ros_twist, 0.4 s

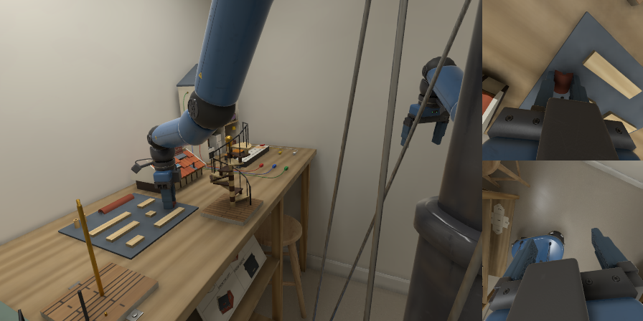R 462 -332 1003, 16 -5 -99, -1 -100 5, 94. L 470 499 839, 0 0 -100, -100 9 0, 29. Base. Camera -343 295 1235, 95 -5 -31, -6 -100 -4

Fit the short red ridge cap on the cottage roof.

right_twist: {linear: {x: 0.000, y: 0.000, z: 0.000}, angular: {x: 0.00, y: 0.00, z: 0.00}}
right_gripper: {position: 0.094}
left_twist: {linear: {x: 0.001, y: 0.000, z: 0.048}, angular: {x: 0.00, y: 0.00, z: 0.02}}
left_gripper: {position: 0.001}
cmd_vel: {linear: {x: 0.000, y: 0.000}, angular: {z: 0.000}}
